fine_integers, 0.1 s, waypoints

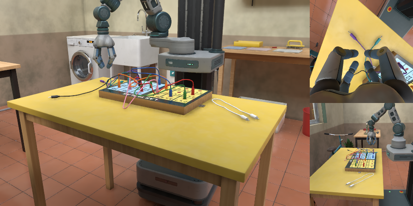R 313 -334 109, 0 1 -100, 30 95 1, 31, tips 0 -25 158, 25 0 157, 0 25 158, -25 0 157. Base. Camera 1447 556 349, -84 -44 -31, -46 89 -1
31260,-33404,10859,-4835,-30991,-152,3130,0,-2494,15755,2480,0,15741,0,2536,15751,-2520,0,15728,0,0,0

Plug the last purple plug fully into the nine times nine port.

30727,-36284,6575,-1514,-31377,11,3068,0,-2454,15733,2469,0,15747,0,2566,15711,-2553,0,15741,-16,1,0
